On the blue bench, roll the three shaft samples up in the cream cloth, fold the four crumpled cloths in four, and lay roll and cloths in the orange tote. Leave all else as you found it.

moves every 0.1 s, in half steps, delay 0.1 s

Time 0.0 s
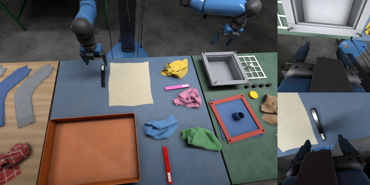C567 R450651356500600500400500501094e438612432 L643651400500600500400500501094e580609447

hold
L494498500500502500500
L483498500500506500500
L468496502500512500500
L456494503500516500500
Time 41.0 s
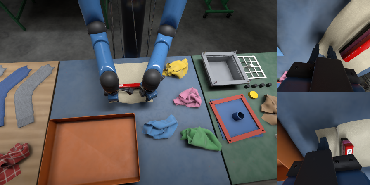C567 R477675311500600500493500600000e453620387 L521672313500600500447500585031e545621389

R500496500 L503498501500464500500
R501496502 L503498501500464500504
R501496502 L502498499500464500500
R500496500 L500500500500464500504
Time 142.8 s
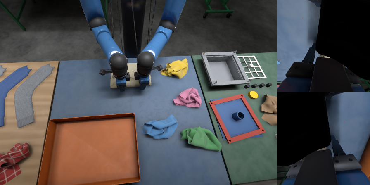C567 R485669330500600500512500401050e452623401 L515669334500600500487500599050e549624404

R495500530 L496500532
R497502529 L496500532
R497500529 L497500529
R497500531 L497500529
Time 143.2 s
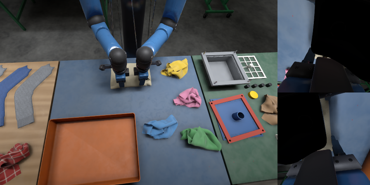C567 R484669337500600500512500401050e449624407 L514669341500600500487500599050e551625410

R497500529 L496500532
R495500530 L496500532
R495498530 L496500532
R497500531 L495498530
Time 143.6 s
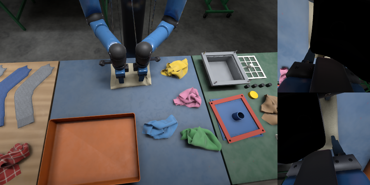C567 R484669344500600500512500401050e446625412 L513669348500600500487500599050e554625414

R497500531 L497498529
R497500529 L497500531
R495500530 L496502532
R496504527 L496508527
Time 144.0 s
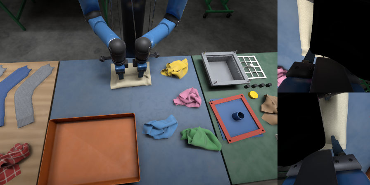C567 R483669350500600500512500401050e443625417 L512669355500600500487500599050e557624418

R496512527 L497514525
R496516523 L501516523
R496518523 L507522527
R495518526 L514524529
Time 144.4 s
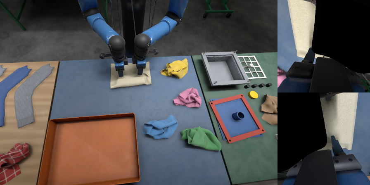C567 R482670356500600499512499401049e440624422 L511670360500600498487502599050e560624422

R493514526 L519518525
R495502526 L518504523
R494500528 L515498526
R493498526 L512498525
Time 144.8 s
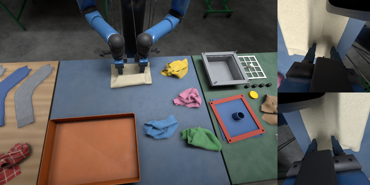C567 R481673362500600500512500401050e437623427 L515673365500600500487500599050e564623427

R494498522 L510500520
R497500514 L507500512
R499500507 L506500509
R499500503
